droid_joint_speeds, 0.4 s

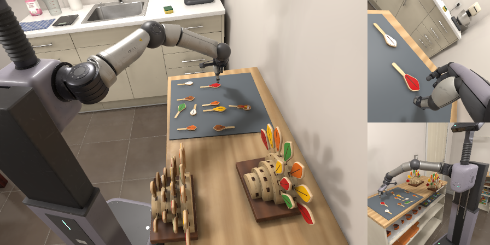R joints 105 23 -46 58 -90 58 80, 551 -475 71, -1 0 -100, 97 24 -1, 28, tips 12 11 104, 12 67 105, 6 37 62, -9 34 55. Torso joints 824. Base. Camera -452 -630 712, 70 25 -67, 24 -97 -11

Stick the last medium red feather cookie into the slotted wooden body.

[-0.02, 0.00, 0.00, -0.04, -0.01, 0.00, 0.03, 0.65, 0.000, 0.000, 0.000, 0.000, 0.000, 0.000, 0.000, 0.000, 0.000, 0.000, 0.000, 0.000, 0.000, 0.027, -0.004, 0.000]
